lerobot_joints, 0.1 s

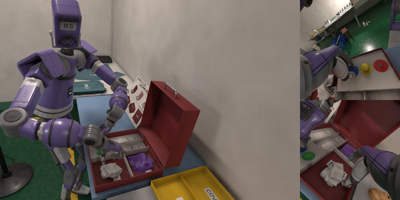R joints 47 67 -40 96 89 -52 -35, 461 -311 118, -1 0 -100, 68 74 -1, 70, tips 15 4 125, 23 89 126, 6 90 126, -10 40 66. L joints 77 2 -89 78 91 -62 -59, 322 -173 66, 0 0 -100, 59 80 0, 17, tips 15 -28 124, 24 -60 125, 6 -61 125, -10 -43 55. Torso joints 494. Base. Camera 728 -969 806, -15 89 -44, 97 21 10
{"right_j1.pos": 46.7, "right_j2.pos": 67.0, "right_j3.pos": -40.3, "right_j4.pos": 96.2, "right_j5.pos": 89.2, "right_j6.pos": -52.3, "right_j7.pos": -34.5, "right_grip.pos": 73, "right_thumb_x.pos": 15.2, "right_thumb_y.pos": 3.9, "right_thumb_z.pos": 124.5, "right_index_x.pos": 23.5, "right_index_y.pos": 89.0, "right_index_z.pos": 125.7, "right_middle_x.pos": 6.3, "right_middle_y.pos": 89.6, "right_middle_z.pos": 125.7, "right_ring_x.pos": -10.0, "right_ring_y.pos": 40.2, "right_ring_z.pos": 66.3, "left_j1.pos": 76.7, "left_j2.pos": 2.0, "left_j3.pos": -88.8, "left_j4.pos": 77.7, "left_j5.pos": 91.5, "left_j6.pos": -61.6, "left_j7.pos": -59.1, "left_grip.pos": 18, "left_thumb_x.pos": 14.9, "left_thumb_y.pos": -28.0, "left_thumb_z.pos": 124.1, "left_index_x.pos": 24.4, "left_index_y.pos": -60.0, "left_index_z.pos": 125.4, "left_middle_x.pos": 6.0, "left_middle_y.pos": -60.6, "left_middle_z.pos": 124.7, "left_ring_x.pos": -10.2, "left_ring_y.pos": -43.0, "left_ring_z.pos": 55.5, "t1.pos": 493.9, "forward.pos": 0.0, "left.pos": 0.0, "turn_left.pos": 0.0}

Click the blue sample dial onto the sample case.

{"right_j1.pos": 46.7, "right_j2.pos": 67.0, "right_j3.pos": -40.3, "right_j4.pos": 96.3, "right_j5.pos": 89.2, "right_j6.pos": -52.3, "right_j7.pos": -34.5, "right_grip.pos": 73, "right_thumb_x.pos": 15.4, "right_thumb_y.pos": 3.5, "right_thumb_z.pos": 124.4, "right_index_x.pos": 23.4, "right_index_y.pos": 89.1, "right_index_z.pos": 125.7, "right_middle_x.pos": 6.3, "right_middle_y.pos": 89.6, "right_middle_z.pos": 125.8, "right_ring_x.pos": -10.0, "right_ring_y.pos": 40.2, "right_ring_z.pos": 67.0, "left_j1.pos": 76.4, "left_j2.pos": 2.0, "left_j3.pos": -88.9, "left_j4.pos": 77.5, "left_j5.pos": 91.3, "left_j6.pos": -61.3, "left_j7.pos": -59.4, "left_grip.pos": 2, "left_thumb_x.pos": 18.6, "left_thumb_y.pos": -55.8, "left_thumb_z.pos": 113.9, "left_index_x.pos": 21.2, "left_index_y.pos": -45.1, "left_index_z.pos": 119.4, "left_middle_x.pos": 5.5, "left_middle_y.pos": -48.8, "left_middle_z.pos": 119.0, "left_ring_x.pos": -10.2, "left_ring_y.pos": -43.1, "left_ring_z.pos": 55.4, "t1.pos": 494.0, "forward.pos": 0.0, "left.pos": -0.2, "turn_left.pos": 0.0}
